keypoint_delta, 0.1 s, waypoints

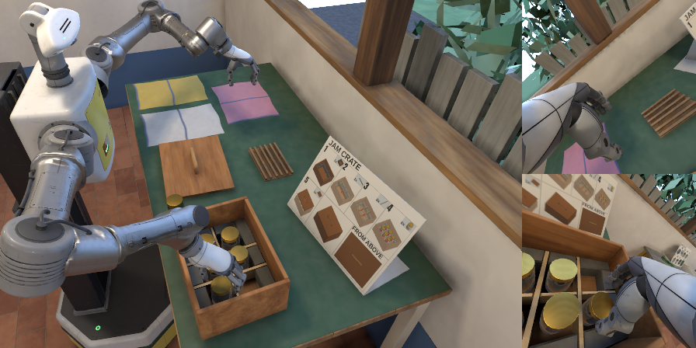R -87 922 574, 0 100 0, 98 0 -22, 73, tips 11 6 134, 25 95 136, 6 96 135, -12 97 132. L -54 752 1324, 0 100 0, -96 0 -28, 69, tips 12 -8 134, 25 -94 136, 6 -94 135, -11 -94 131. Base. Camera 1046, 2 68 73, 100 -2 0

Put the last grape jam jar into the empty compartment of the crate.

R500463500501501502500501500t499500500i500500500m500500500r500500500 L499500500506501503498499498t500501500i500500500m500500500r500500500 B500500500
